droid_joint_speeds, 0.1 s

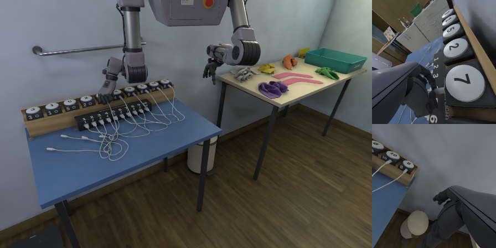R joints -52 -8 136 0 -47 -8, 187 -251 205, 0 0 -100, 100 0 0, 96, tips 15 -12 123, 26 105 124, 5 106 125, -16 106 122, -40 102 103. L joints -11 2 92 -21 -104 129, 252 358 100, 1 -11 -99, 66 -75 9, 0, tips 13 -41 108, 21 -54 110, 5 -45 64, -12 -43 56, -28 -40 52. Torso joints 641. Base. Camera -948 399 695, 77 -34 -54, -38 -92 4

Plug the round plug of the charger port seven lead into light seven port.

[-0.01, 0.01, 0.00, 0.00, 0.00, 0.01, 0.00, 0.000, 0.000, 0.000, 0.000, 0.000, 0.000, 0.000, 0.000, 0.000, 0.000, 0.000, 0.000, 0.000, 0.000, 0.000, 0.04, 0.01, -0.03, 0.01, -0.01, 0.00, 1.00, 0.000, -0.012, -0.008, 0.000, 0.000, 0.000, 0.000, 0.000, 0.000, 0.000, 0.000, 0.000, 0.000, 0.000, 0.000, 0.000, 0.000, 0.000, 0.00]
